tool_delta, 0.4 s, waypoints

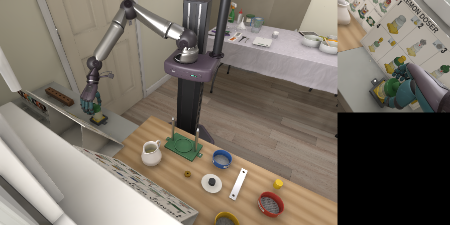R -398 680 811, 1 100 2, -26 2 -97, 61, tips 15 9 124, 21 84 125, 4 85 126, -13 85 121, -28 87 109. Base. Camera 771, 0 66 75, 100 0 0

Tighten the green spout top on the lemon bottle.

R494495496498499398499t500500500i500500500m500500500r500500501l500500500 B500500500
